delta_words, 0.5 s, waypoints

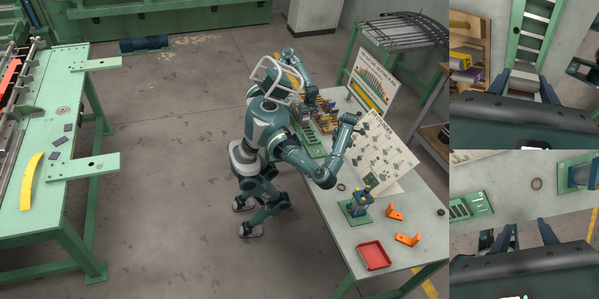R 560 1137 1045, -1 100 0, 22 0 -98, 54. L 501 1278 1458, 0 100 1, -98 0 -22, 59. Base. Camera 2229, -1 73 68, 100 1 0

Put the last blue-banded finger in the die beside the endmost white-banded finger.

R right 0 L up 19 tipaway 0 open 2 B500500500
